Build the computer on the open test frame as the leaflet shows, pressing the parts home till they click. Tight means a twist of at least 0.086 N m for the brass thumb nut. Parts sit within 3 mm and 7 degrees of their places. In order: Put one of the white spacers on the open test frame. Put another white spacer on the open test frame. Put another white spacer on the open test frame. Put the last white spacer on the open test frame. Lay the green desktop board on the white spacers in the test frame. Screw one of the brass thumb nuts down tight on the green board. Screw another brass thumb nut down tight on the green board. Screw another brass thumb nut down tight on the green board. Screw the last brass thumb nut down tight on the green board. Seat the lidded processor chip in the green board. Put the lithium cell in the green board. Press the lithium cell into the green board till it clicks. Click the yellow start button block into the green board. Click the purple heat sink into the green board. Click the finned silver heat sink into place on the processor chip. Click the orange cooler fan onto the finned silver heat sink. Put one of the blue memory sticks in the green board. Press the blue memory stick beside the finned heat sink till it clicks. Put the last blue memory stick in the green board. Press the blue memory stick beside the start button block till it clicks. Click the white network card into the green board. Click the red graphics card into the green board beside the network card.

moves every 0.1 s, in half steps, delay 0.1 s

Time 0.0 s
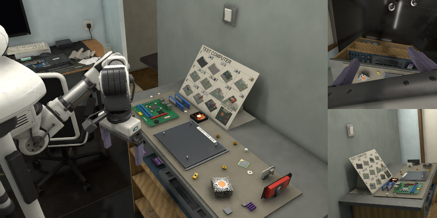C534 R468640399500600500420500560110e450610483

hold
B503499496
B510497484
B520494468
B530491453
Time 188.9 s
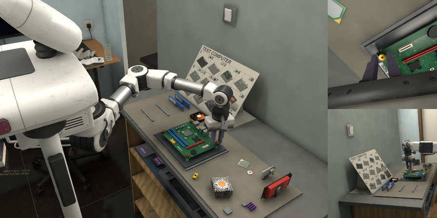C534 R554697480500600500406500466020e471638517

R500500500500376500500
R500500500501376498500
R500500500501376498500e498490499
R500498500501374498500
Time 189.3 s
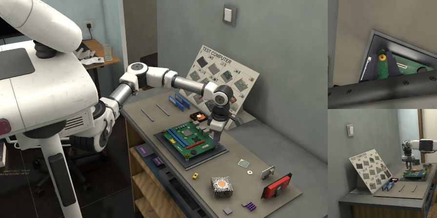C534 R554697480500600500468500405020e471635517

R500498500500374500500
R500500500500376500500
R500502500500376500500
R500500500501374498500
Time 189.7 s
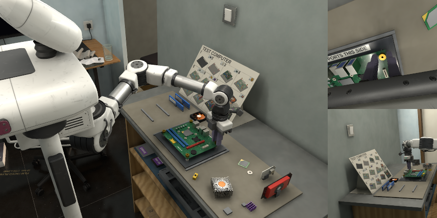C534 R554697480500600500554500416020e471632516

R500498500501374498500
R500500500500376500500
R500500500500376500500
R500500500500376500500
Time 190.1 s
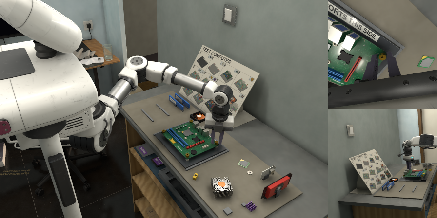C534 R554697480500600500600500490020e471627515

R500498500501376498500e499480494
R500500500501382498479
R499502502500424500500
R500500500500470500500
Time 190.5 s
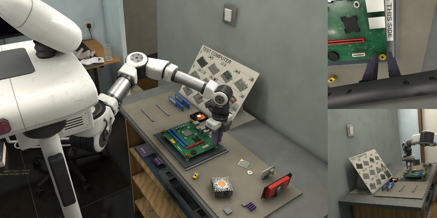C534 R554697480500600500571500570020e471622513

hold
hold
hold
hold
hold
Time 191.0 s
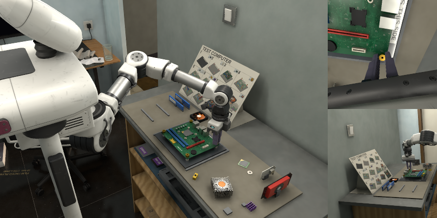C534 R554697480500600500561500579014e471622513

R500500500500550500500
R500500500500600500500
R500500500499624502500
R500500500499624502500
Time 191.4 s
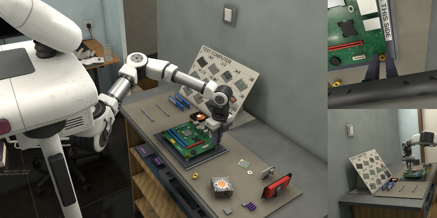C534 R554697480500600500590500544014e471624514

R500500500499624502500
R500500500500624500500
R500500500500626500500
R500500500499626502500
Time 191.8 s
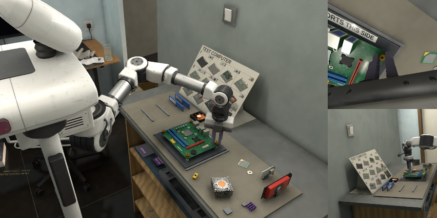C534 R554697480500600500591500458014e471628515

R500500500499624502500e501526506
R500500500500624500500
R500500500500626500500
R500500500500626500500
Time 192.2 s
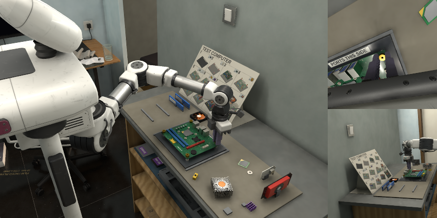C534 R554697480500600500523500403014e471633516

R500500500499624502500
R499500502499624502500
R499498502500626500500
R499498502500626500500
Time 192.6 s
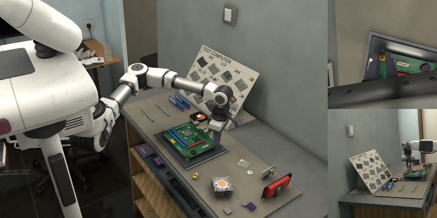C534 R554697480500600500438500421014e471636517

R499498502500624500500
R500498500500624500500e502516501
R500498500502624501500
R500498500502626501500
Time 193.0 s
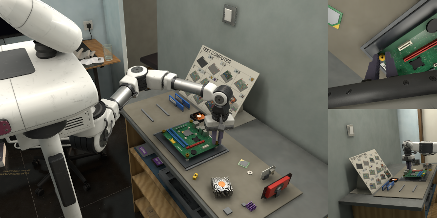C534 R554697480500600500400500499014e471639517

R499498502500626503500
R499498502499624502500
R500498500499624502500
R500498500500626500500
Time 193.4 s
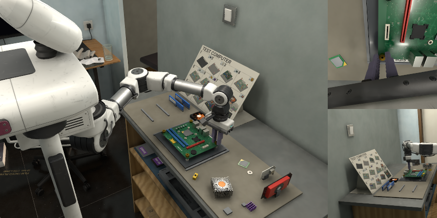C534 R554697480500600500437500578014e471642518

R500498500500626500500
R500498500500616500510
R500498500500574500507
R500498500500530500500
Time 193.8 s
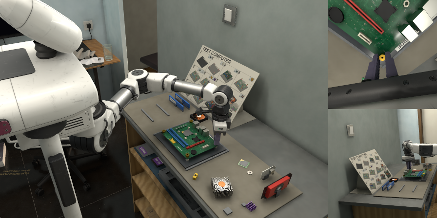C534 R554698480500600500516500599014e471643518

hold
R500502500500492500500
R500502500500452500500e500502500
R500500500500408500500
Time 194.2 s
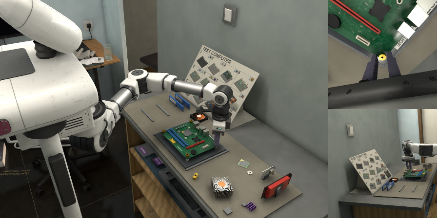C534 R554697480500600500516500599021e471643518

R500500500500384500500
R500500500500380500500
R500500500501380498500
R500500500501380498500e500496500
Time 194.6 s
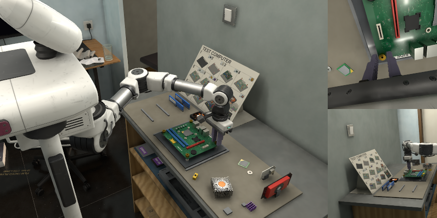C534 R554697480500600500440500580021e471642517

R500500500500380500500
R500500500500380500500
R500500500500380500500
R500500500501380498500
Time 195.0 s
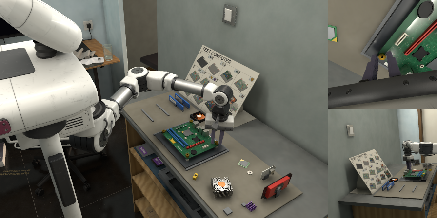C534 R554697480500600500400500506021e471640517

R500500500501378498500
R500500500500378500500
R500500500498380499500
R500500500501380498500
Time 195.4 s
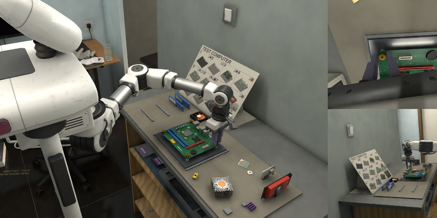C534 R554697480500600500431500427021e471638517

R500498500501380498500
R500498500500380500500
R500500500500380500500
R500500500500388500479e498492499
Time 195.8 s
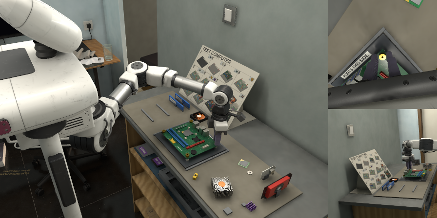C534 R554697480500600500511500401021e471634517

R500500500500428500500
R500500500500472500500
hold
R500500500501500498500
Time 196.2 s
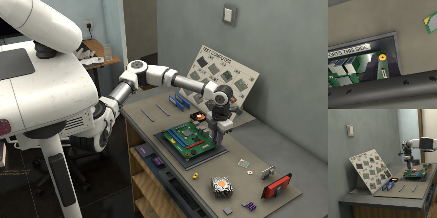C534 R554697480500600500551500414018e471633516

hold
R500500500500500500500
hold
hold
